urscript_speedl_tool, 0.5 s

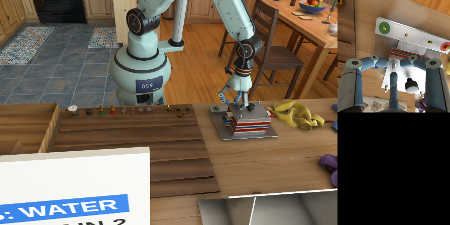R 298 579 779, 0 100 0, 99 0 -13, 30, tips 0 -23 133, 20 11 133, -20 12 132. Base. Camera 681, 3 63 77, 100 -5 0

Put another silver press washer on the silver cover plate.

speedl(in_tool([0.002, -0.026, -0.102, 0.00, 0.00, 0.02]), a=5)
rq_move(201)
set_thumb([0.000, 0.000, 0.000])
set_index([0.000, 0.000, 0.000])
set_middle([0.000, 0.000, 0.000])
set_base([0.000, 0.000, 0.000])
